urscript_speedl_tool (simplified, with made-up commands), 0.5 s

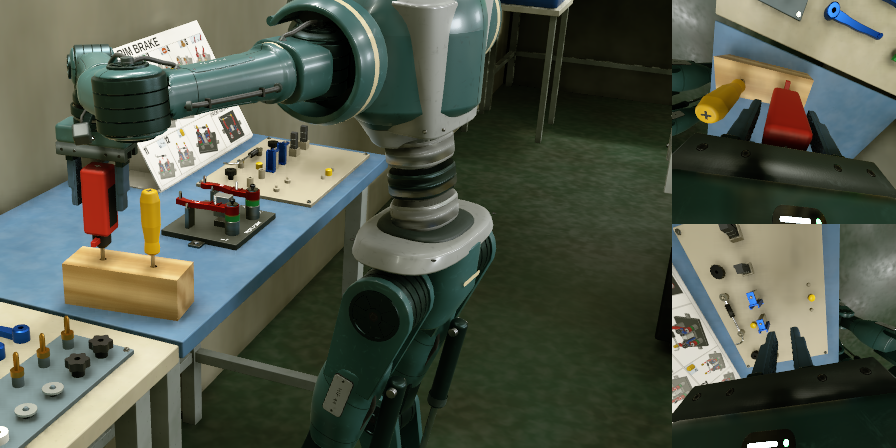R -51 588 2021, 0 100 0, 93 0 -37, 19. L -339 569 1411, 0 100 1, -97 -1 23, 62. Base. Camera 734, 2 39 92, 100 -4 0

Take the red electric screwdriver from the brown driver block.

right: speedl(in_tool([0.000, 0.000, 0.000, 0.00, 0.00, 0.00]), a=5)
right: rq_move(210)
left: speedl(in_tool([-0.001, 0.000, 0.002, 0.00, 0.00, 0.00]), a=5)
left: rq_move(204)
set_base([0.000, 0.000, 0.000])
